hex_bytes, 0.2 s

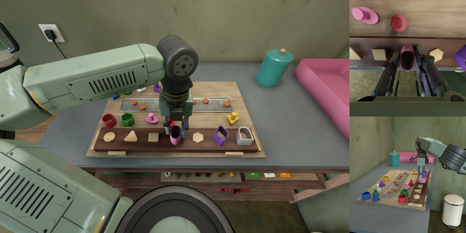R 3 403 287, 0 100 0, 100 0 0, 36. Base. Head 0 50. Camera 1297, 0 76 65, 100 0 0

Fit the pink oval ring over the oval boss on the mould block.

8027FC817800800800B70800800800800800
